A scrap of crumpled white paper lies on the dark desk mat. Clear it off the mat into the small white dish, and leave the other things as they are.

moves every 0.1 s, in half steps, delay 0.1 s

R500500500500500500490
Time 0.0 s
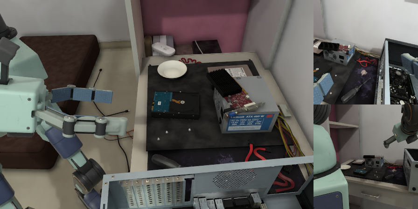C545 R480575323592535519533461414138e395468331

R510508505501502502500
R526522512505504504472
R542540519508510509500
R555552525510516513473
R562558528514520515500
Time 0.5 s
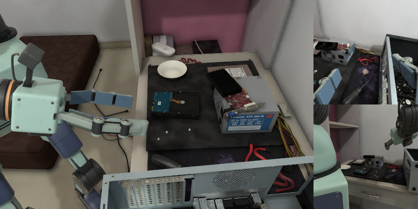C545 R487581326591538516530466411108e400470329

R562562528516524518472
R557562524517526520500
R552560524517526520484
R550556521516526518500
R551558518516528518500
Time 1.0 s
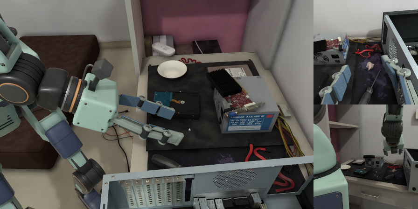C545 R503598332586552503513484402066e416477329

R544552515514526515500e564520543
R535544511510520513500e570514579
R527538507506516510500e570510607
R531534505508516509500e566516616
R539542499508518509500e565532615
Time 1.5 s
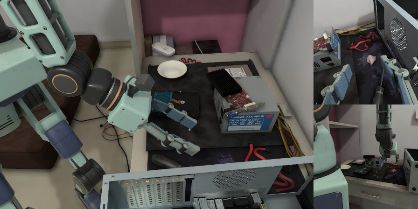C545 R514611335578562493494496400066e435482345

R547554497508518509500e565550603
R545552493504512507500e553552568
R536538490
R518522491
hold
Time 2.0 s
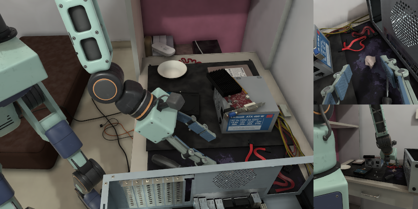C545 R525623334574566489485500401066e449493365

R500500500
hold
R502500499500500500489
R511506495
R526516489500500500487
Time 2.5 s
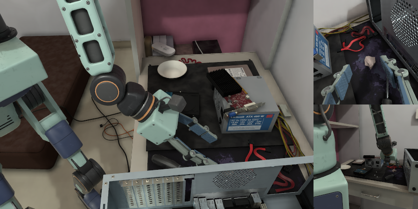C545 R525623334574566489485500401062e450494365

R538530486
R543538486
R535540488500502500500
R522538494
R511530498
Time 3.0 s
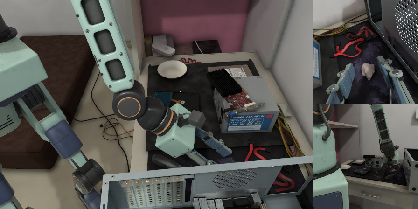C545 R535632331574567488484500401053e456504362

R504518500499500498500
R500508500
R500504500
hold
R500500500500500500464
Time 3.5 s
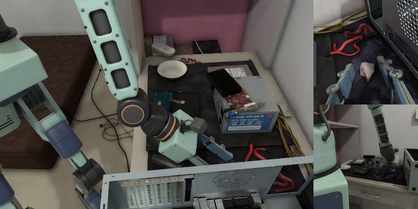C545 R536636330574566488484500401053e458508362

hold
hold
hold
hold
hold
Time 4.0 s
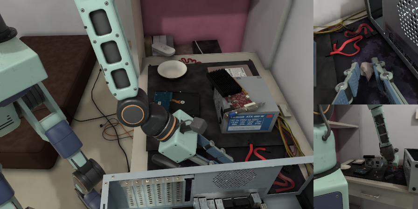C545 R536636330574566488484500401028e458508362

hold
hold
hold
R494482506
R488462514500500500494
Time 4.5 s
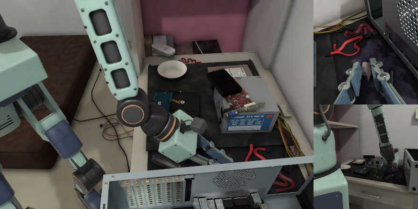C545 R535636331574566488484500401022e458508362

R479446531e476452541
R475444551500498500500e471450564
R472450573500490500500e468452562
R470460589501484502500
R470472596501480502500
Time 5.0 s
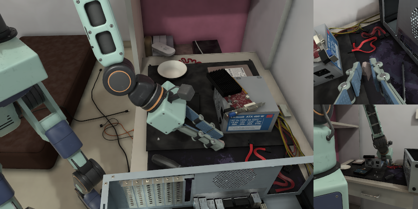C545 R529622344575566492489500401021e451496373

R471480602498476501500
R471488602500472500500
R471494602501470502500
R473496601501470502500
R473500606501468502500
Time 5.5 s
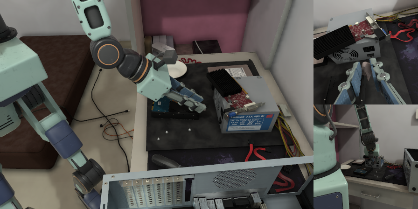C545 R521618372574567510513500401021e444488382

R474502603501468502500
R473504601501470502500
R473506601500470500500
R473508606500470500500
R473510601501474502500
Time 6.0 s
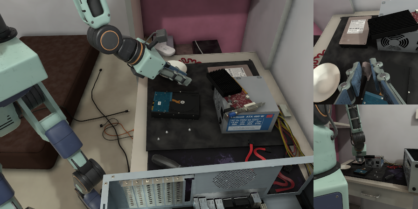C545 R514619400568567530541500409021e441487388

R473512601501478502500
R475510593500482500500
R478510584500486500500
R483508564
R485508549
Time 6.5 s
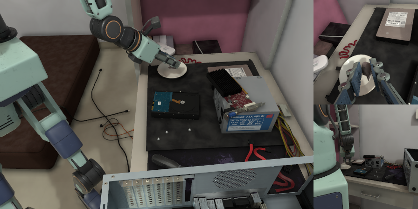C545 R507621426561568541556500417021e440489397

R491504527
hold
hold
hold
hold
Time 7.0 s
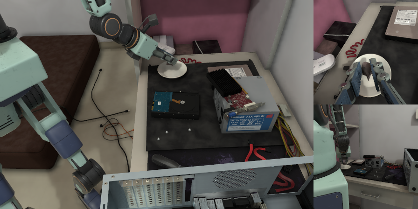C545 R506622430561568541556500417021e439490401

R501516502500498500500
R500532504
R500538504
R501532502
R500526500498500501500
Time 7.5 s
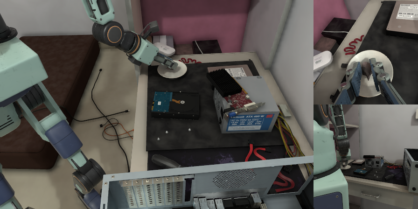C545 R506628431561568542557500418021e442494403

R500518500
R500508500
hold
hold
R500500500500500500523
hold
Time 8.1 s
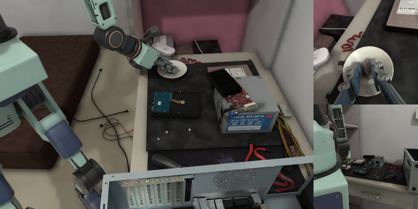C545 R506632431560568541557500418021e444498405

hold
hold
hold
hold
R499498498
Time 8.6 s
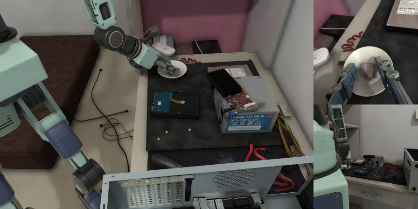C545 R506632431560568541557500418044e444498405

R494482494
R486462488500500500509
R474442473
R466430460500500500522
R461428451
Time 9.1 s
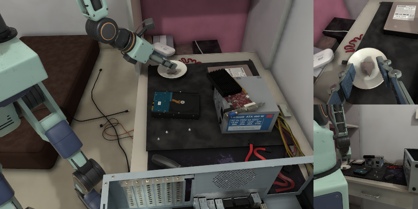C545 R502622427560568541556500417056e439491401

R460434450
R464446456
R474460465
R486478481
hold
